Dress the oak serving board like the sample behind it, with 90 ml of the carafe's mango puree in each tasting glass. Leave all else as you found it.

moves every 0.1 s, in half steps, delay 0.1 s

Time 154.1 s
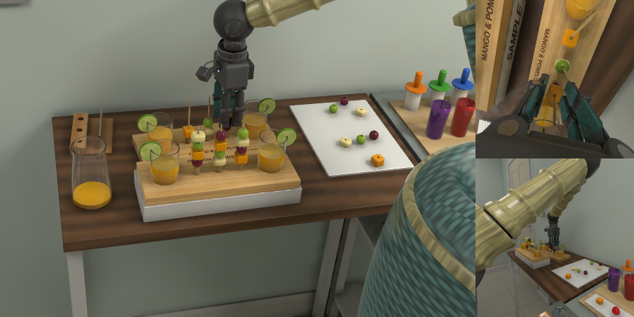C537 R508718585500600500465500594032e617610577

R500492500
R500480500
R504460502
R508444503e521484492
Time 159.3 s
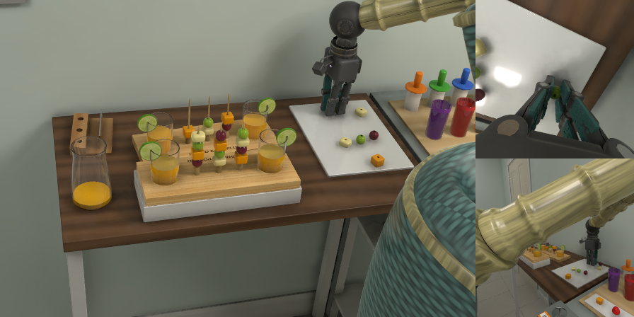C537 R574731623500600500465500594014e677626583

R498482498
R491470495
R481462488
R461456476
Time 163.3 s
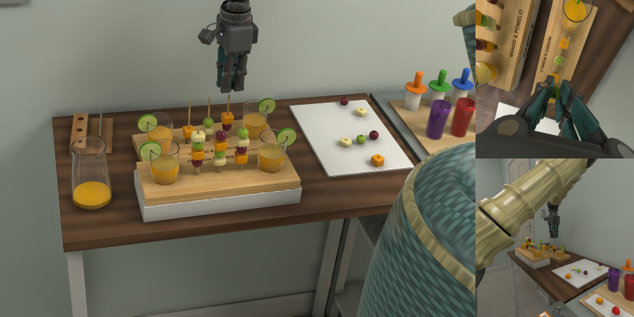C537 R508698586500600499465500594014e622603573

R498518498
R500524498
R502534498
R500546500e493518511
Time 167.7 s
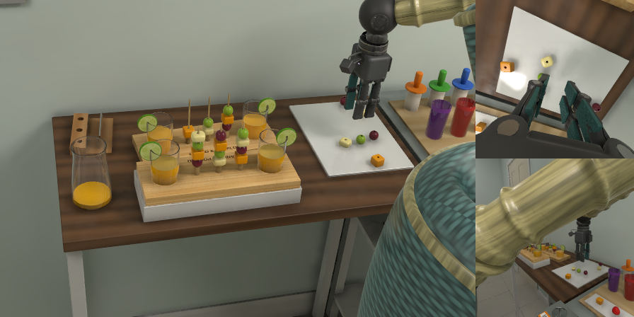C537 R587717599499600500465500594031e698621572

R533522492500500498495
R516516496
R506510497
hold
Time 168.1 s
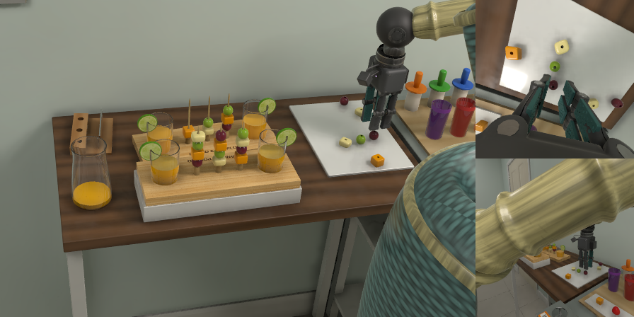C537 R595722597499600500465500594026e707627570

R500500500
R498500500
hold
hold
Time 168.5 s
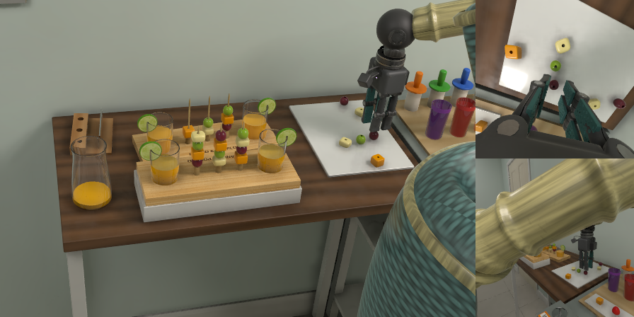C537 R596723597500600500465500594026e706627570

hold
R500506498
R500516498e499510506
R500528498e497512508
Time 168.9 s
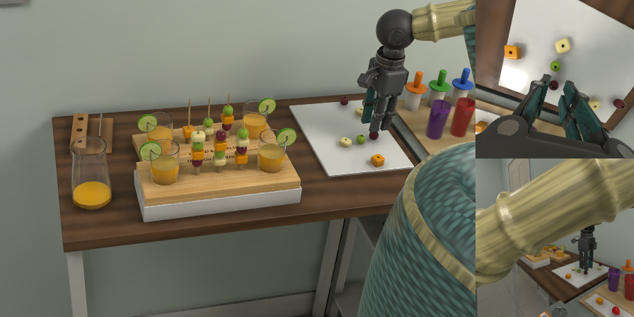C537 R595723597500600500465500594026e706627570

R500536498e493510509
R500532496e493508509
R498520498e495506507
R498508498
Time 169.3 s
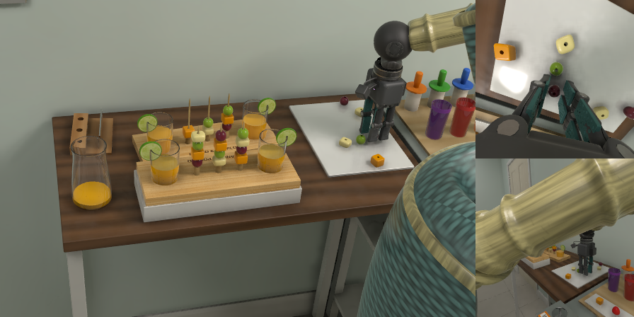C537 R595730597500600500465500594026e705629572

R500502498
R500498500500500500482
hold
hold
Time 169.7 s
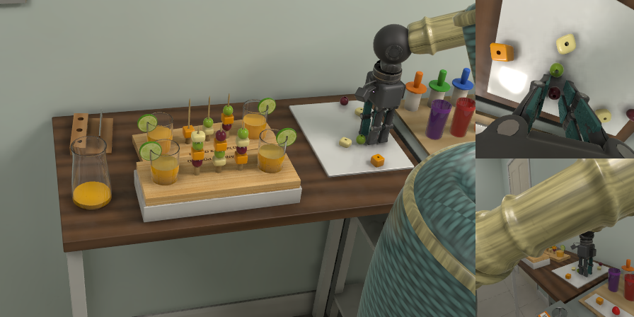C537 R595731597500600500465500594026e705629573

R500500498
hold
hold
hold
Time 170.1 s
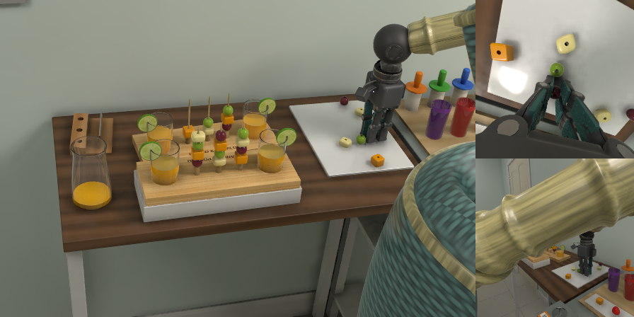C537 R595731597500600500465500594015e705629573

R498492500
R498482498
R490470497
R479462496
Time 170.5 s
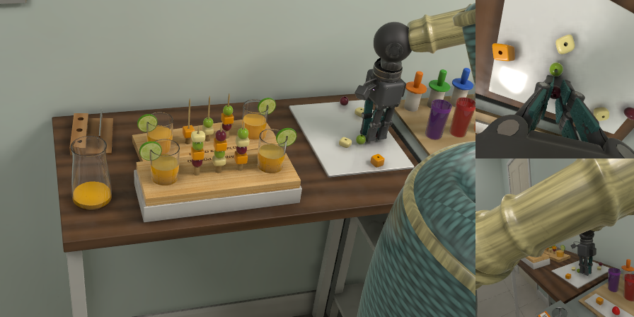C537 R595730597500600500465500594015e705629572

R457456493e464468504
R438454489e445460508
R420454487e425452511
R408452484e415450510
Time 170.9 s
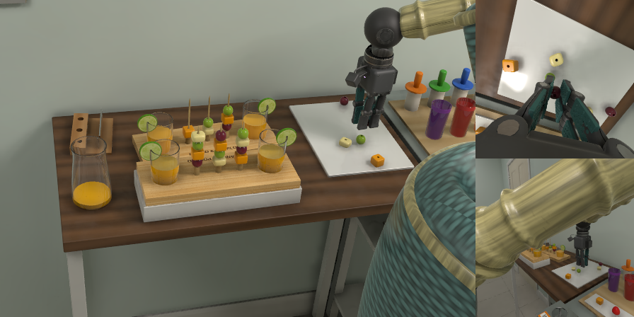C537 R587721595500600500465500594015e697621573

R403452483e410452508
R403454483e412458506
R401456483e412462504
R401458483e410468502
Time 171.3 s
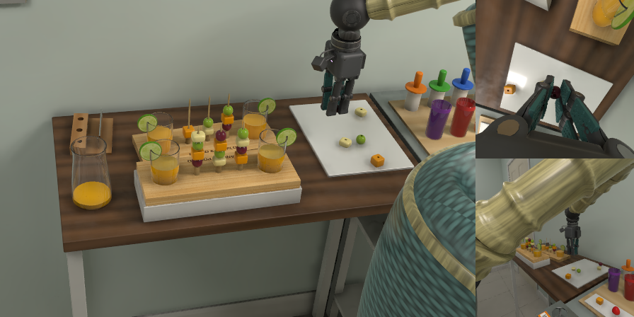C537 R566710592501600500465500594015e677611574

R399462483e409472500
R397468482e407476499
R397472482e405480497
R397476482e405486497
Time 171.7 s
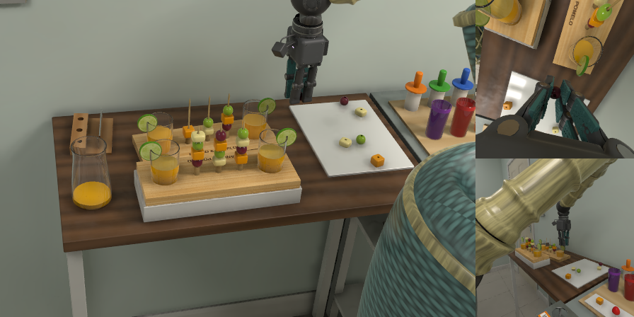C537 R544702588500600500465501594015e656604574

R395478484e405490495
R393482484e403494493
R393488482e402498491
R395492482e402504489
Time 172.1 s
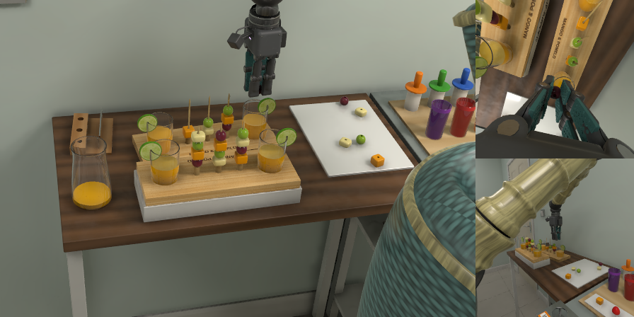C537 R520697583501600499465501594015e634601573

R395494482e404508487
R399496483e408512486
R412498486e420514487
R428498490502500502500e436512487
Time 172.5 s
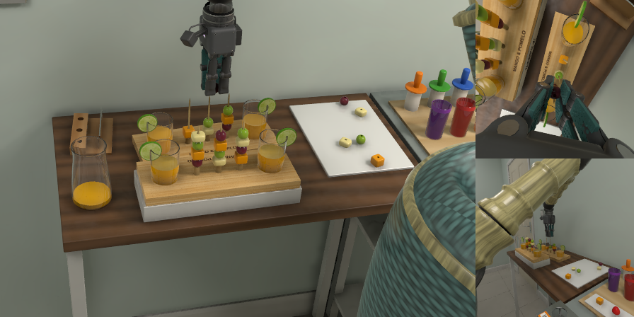C537 R497696579501600499465501594015e612603570

R453500493e457510491
R473500497
R490498499
hold
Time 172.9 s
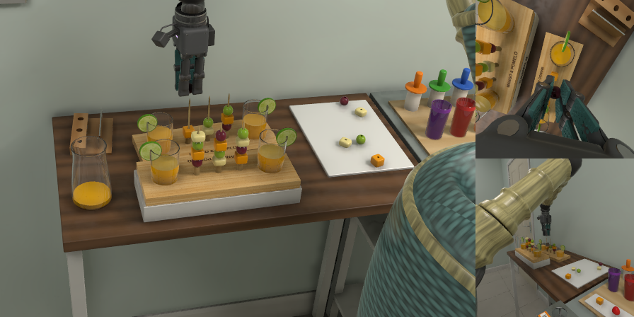C537 R485696577500600500465500594015e601605568

hold
hold
hold
R506504499
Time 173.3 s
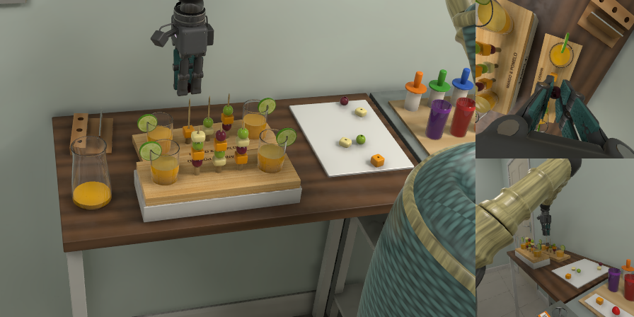C537 R485696577500600500465500594015e601605568

R512510499
R510512499
R502512500
R498516500
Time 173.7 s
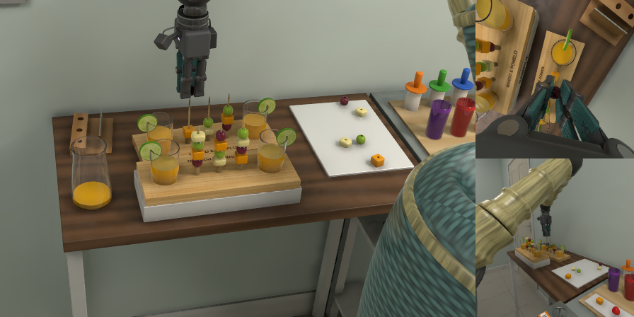C537 R487697577500600500465500594015e602605568

R500520500
R502526500
R500534500
R500546500e491520511
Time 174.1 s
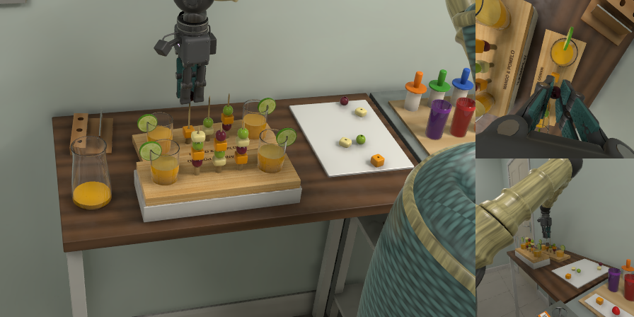C537 R487701577500600500465500594015e601606569

R500556500e489524513
R500560500e487522512
R500558500e487520510
R500554500e487520510
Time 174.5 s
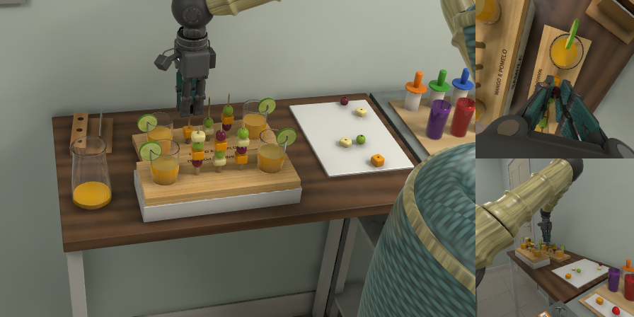C537 R487710577500600500465500594015e599610571

R500548500e489520509
R500540500
R502530500
R502518500
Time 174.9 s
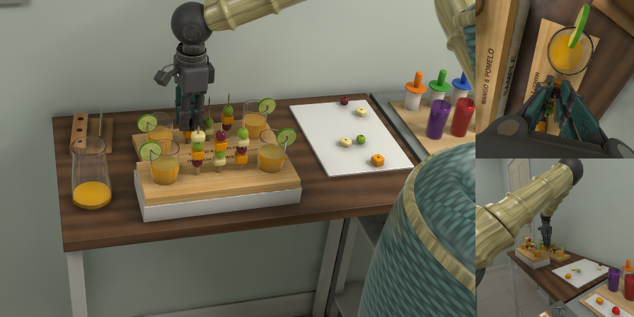C537 R487719577500600500465500594015e597613572

hold
R500518500
hold
R500516500
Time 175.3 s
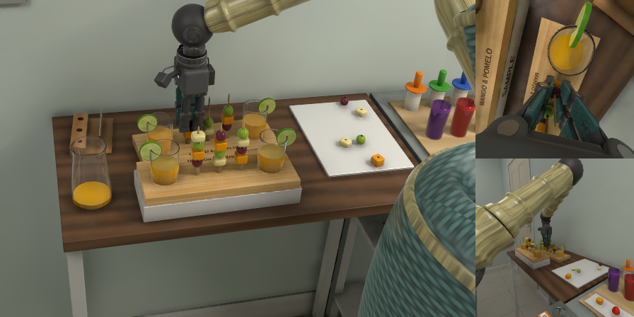C537 R487719577499600500465500594015e597613572

R500508500
R502502500500500500517
R502500500
hold
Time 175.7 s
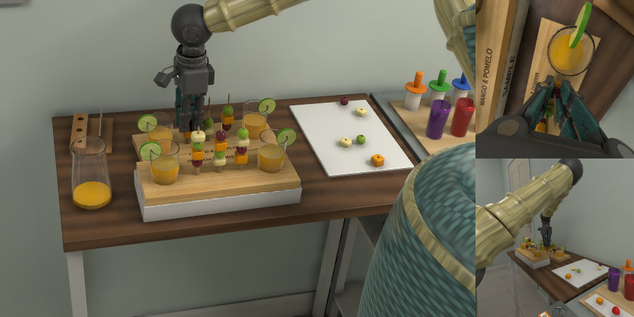C537 R487719577500600500465500594016e597613572

hold
hold
hold
R500492500
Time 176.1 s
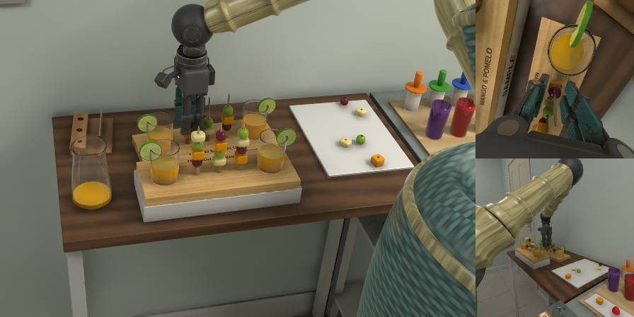C537 R487719577500600500465500594032e597613572

R500480500
R502460500
R506440501e520482496
R517424506500498498500
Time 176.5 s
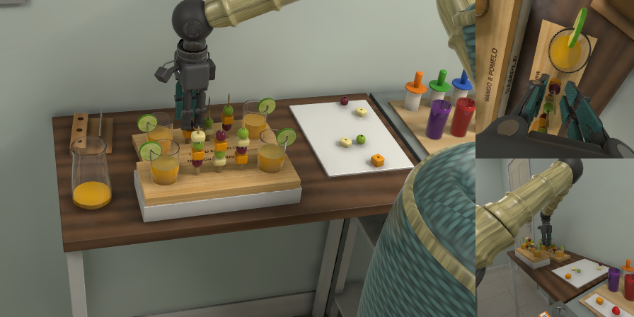C537 R487714577499600500465500594032e599611571

R532418512498496498500
R551430520498494500500
R568446528500492500500e578482509
R583468537500490500500e586492516
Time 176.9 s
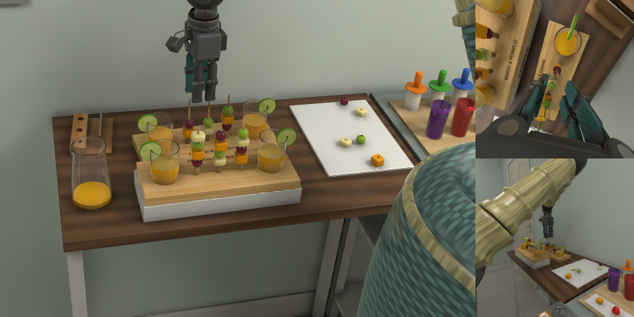C537 R494698580500600500462500593032e609605570

R591488540500488500500e591498520
R595500541500488498500e591504520
R593506540500488498500e589512520
R593514540500488498500e589516518
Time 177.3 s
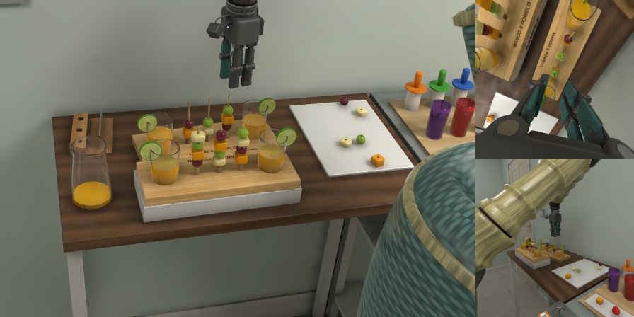C537 R514694589499600500455500589032e629604575

R593520540500490498500e586518516
R593524538500490500500e586522514
R591528538500488500500e584526511
R591530538500488498500e582530509
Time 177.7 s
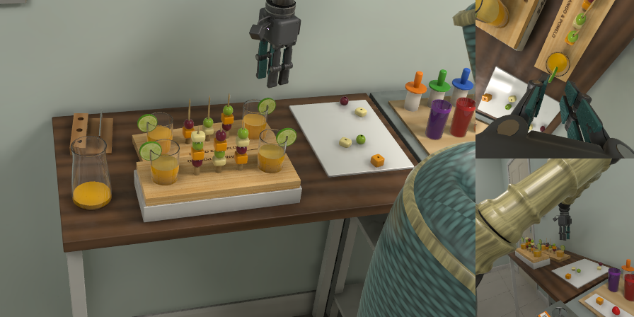C537 R534698598499600500447500585032e649608578

R589532538500488498500e580532509
R589536538500488498500e579534507
R589538536500490498500e577536503
R589538536500490500500e579540501
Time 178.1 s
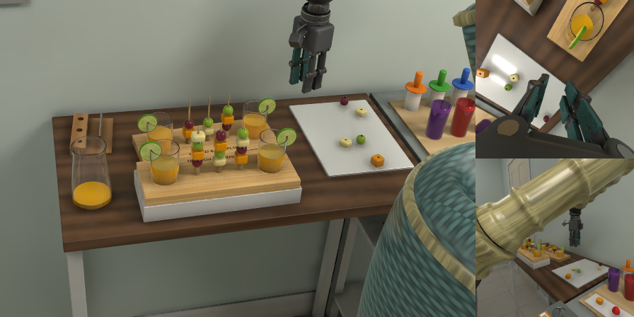C537 R554705607500600500439500580032e668615580

R587536536500488500500e578540499
R587536536500488498500e572542498
R587536536500488498500e572544494
R580534533502490500500e567542490
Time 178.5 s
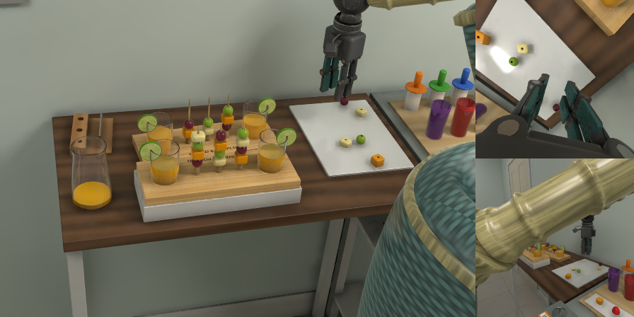C537 R574713615500600499433500574032e685625580

R572530528502492500500e557534489
R551524520500494498500e538530496
R530520513500496498500e522518497
R513514507e508508499
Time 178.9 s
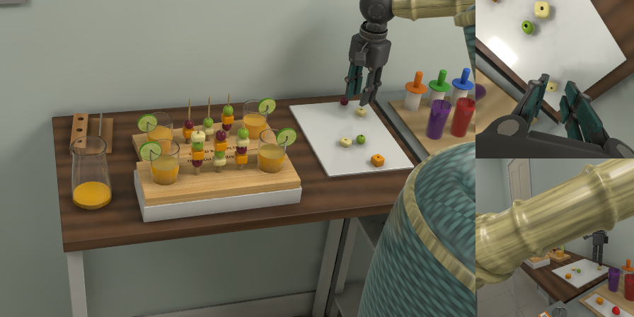C537 R590720622499600500428500569032e698633578

R504508502
hold
hold
hold
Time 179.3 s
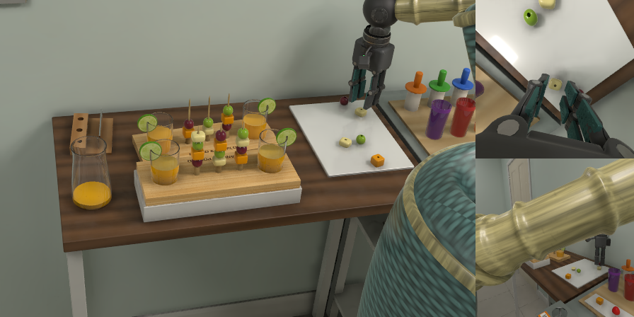C537 R592723623500600500427500569032e700635578

hold
hold
R498498498
hold
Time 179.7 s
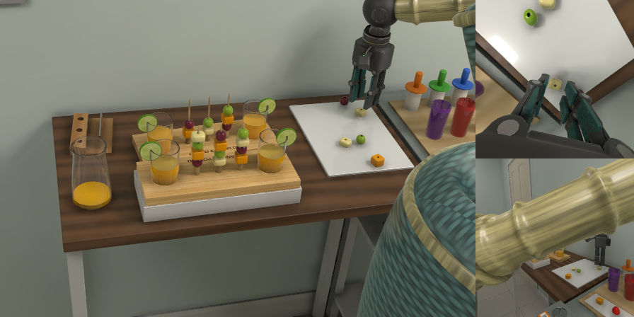C537 R592723623500600500427500569032e700635578

hold
hold
R498506498500502500500
R498516496500504500500
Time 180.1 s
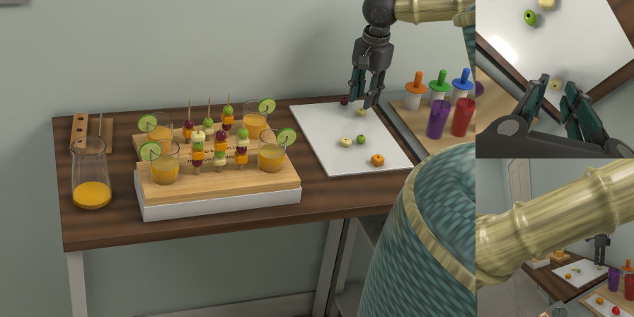C537 R592723623500600500427500569032e699634578

R498530496500506500500
R498536498500506500500
R498532498
R498520498
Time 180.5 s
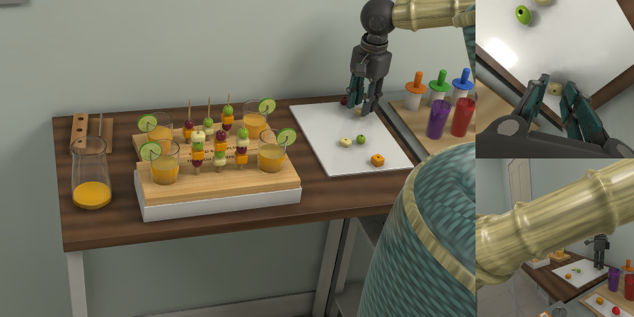C537 R591729622500600500430500572032e698635579

R500508498
hold
hold
R498500500500500500483
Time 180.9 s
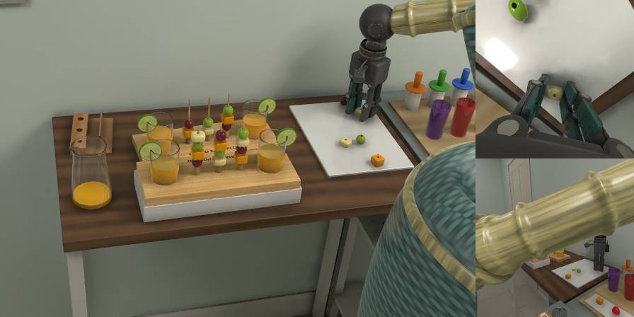C537 R591731622500600500430500572032e697636580

hold
hold
R500498498
hold
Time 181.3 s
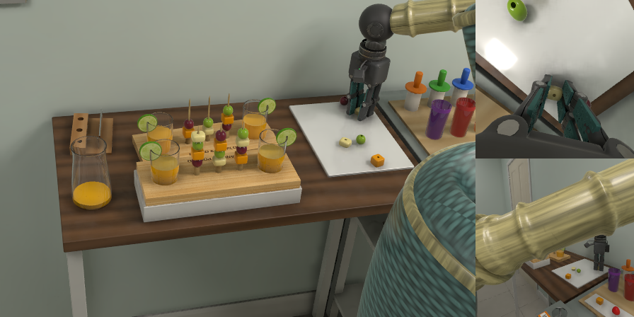C537 R591732622500600500430500572022e697636580

hold
R500492500
R498482498e504500498
R491472495e500496498
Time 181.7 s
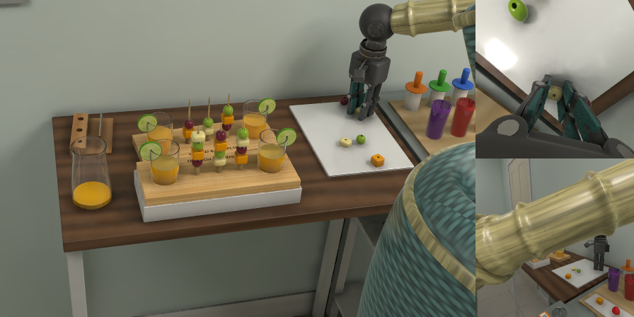C537 R591731622500600500430500572022e698636580

R483464492500502500500e492486499
R466458486500504500500e476474501
R449456478500506500500e460466503
R432454472500508498500e444460506
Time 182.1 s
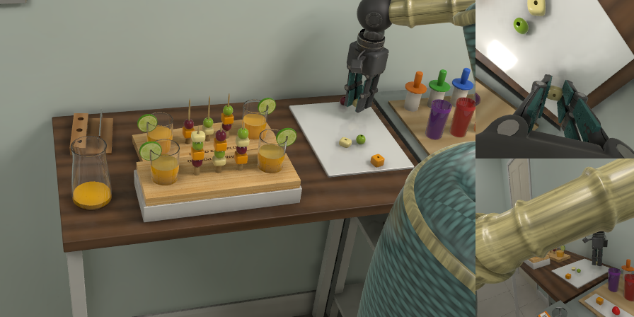C537 R587724621500600500431500573022e696633579

R420452467500510500500e434456506
R415454463500510500500e430454504
R415454463500510500500e430458502
R413454464500510502500e428460500
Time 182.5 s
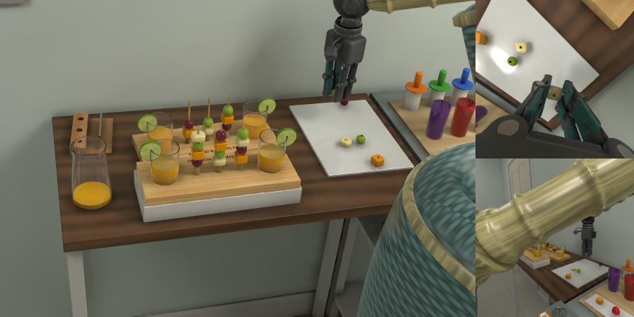C537 R571714614501600500437501577022e681623580

R413458464500510502500e427462498
R411460464500510500500e423464497
R411464462500510500500e419466495
R409468462500510502500e421468493
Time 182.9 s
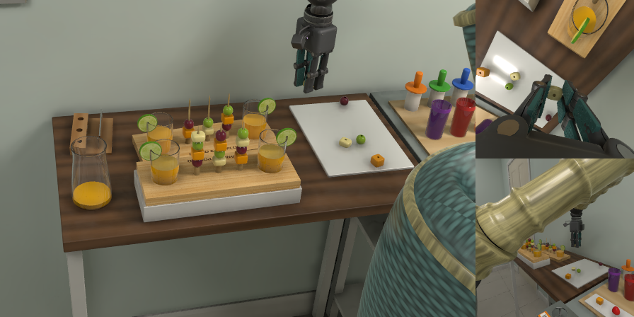C537 R552704605500600500443500582022e664614580

R409470460500510502500e418472491
R409474460500510500500e416476489
R407478460500510500500e414480488
R407482462500510502500e414482486
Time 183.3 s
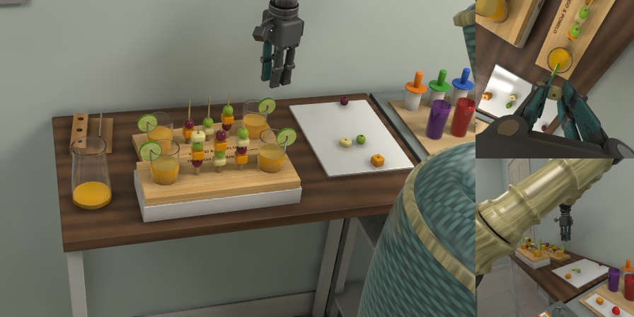C537 R531698597501600500449501586022e646608578

R407486462500510502500e414486484
R407486460500510502500e413490482
R407490458500510500500e411494480
R407494460500510500500e413498480
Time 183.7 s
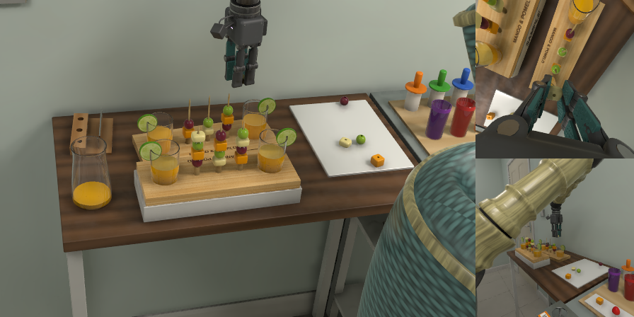C537 R511694588500600500456501590022e626604574

R409496462500510502500e417500477
R422496467502508502500e429502480
R439496473502506502500
R460496482500504502500
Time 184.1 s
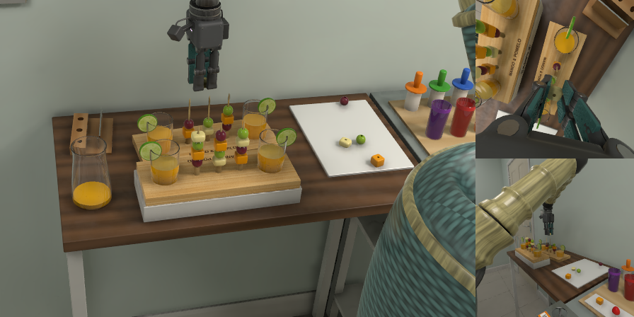C537 R491693580501600500463500593022e607604569

R479498490
R492500497
R498500500500502500500
R500500500
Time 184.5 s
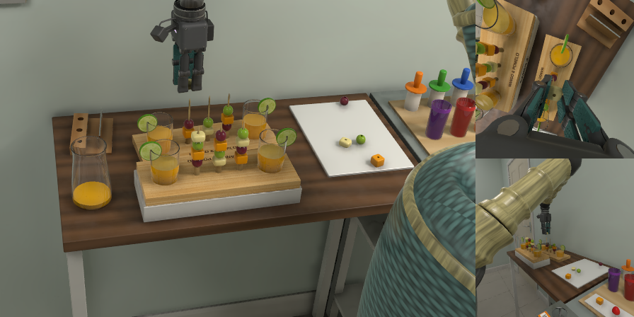C537 R485693577500600500465500594022e601605568

R500500498500500500500
hold
hold
hold
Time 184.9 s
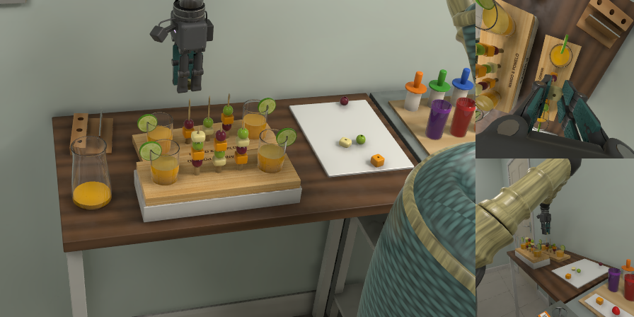C537 R485693577500600500465500594022e601604567

hold
R502500502
hold
hold
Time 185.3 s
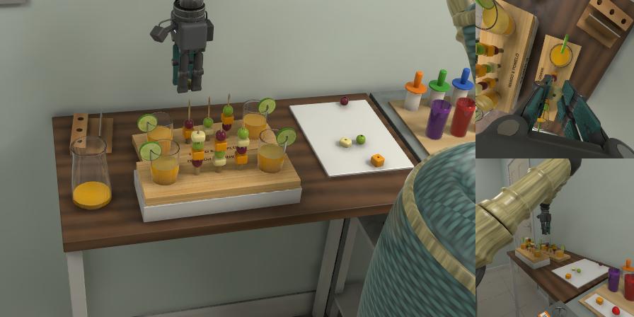C537 R485693577500600500465500594022e601604568

hold
hold
hold
hold
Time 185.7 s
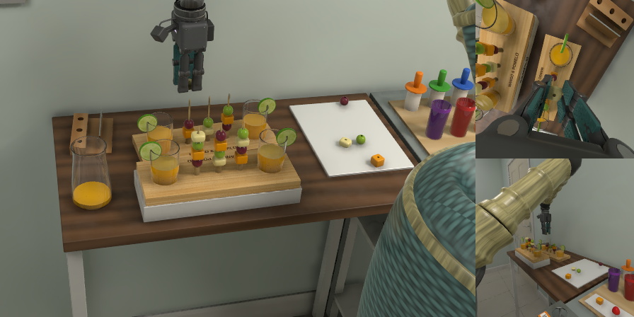C537 R485693577500600500465500594022e601604568

R506510497
R508520497
R506524499
R502524500
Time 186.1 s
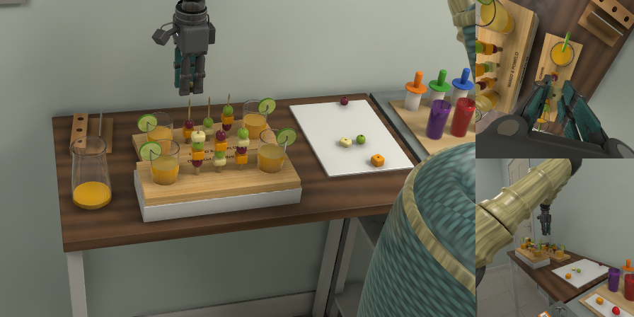C537 R486695577500600500465500594022e602605568

R500522500
R500520500
R500524500
R500534498e495516509
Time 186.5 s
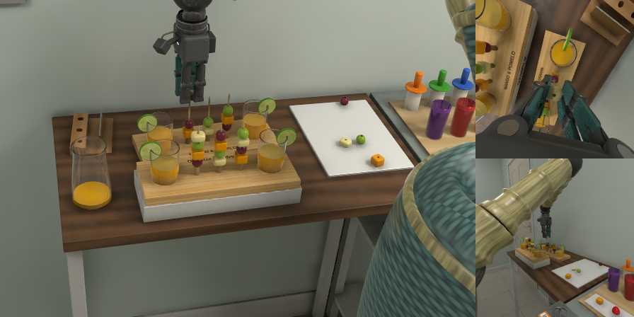C537 R486700577500600500465500594022e601606569

R500548498e491520511
R500556500e489522511
R500554500
R500548500
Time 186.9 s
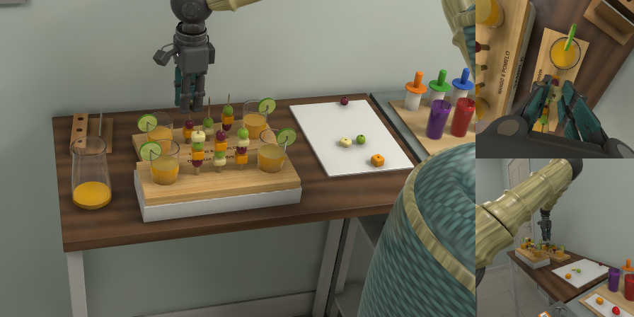C537 R486707577500600500465500594022e600609570

R500538500
R500530500500500500504
R502520500
hold
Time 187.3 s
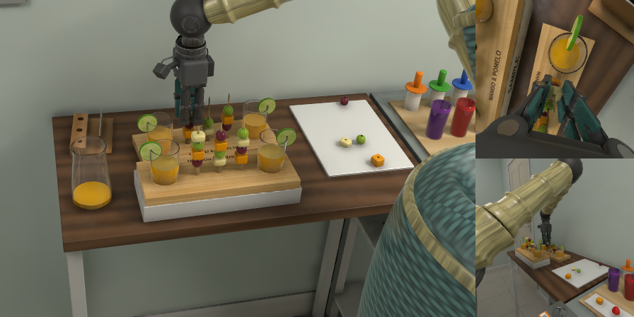C537 R486714577500600500465500594022e598611571

hold
hold
hold
hold
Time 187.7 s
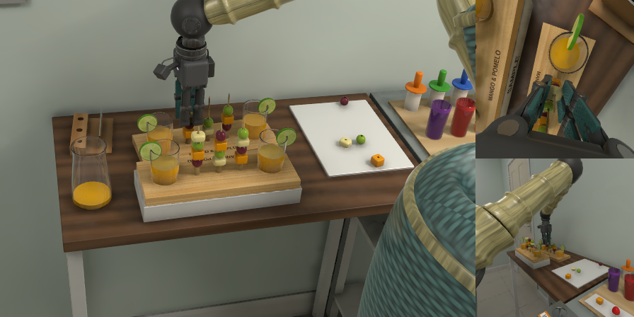C537 R486714577500600500465500594022e598611571

R500506500
R500500500500500500510
hold
R500498500
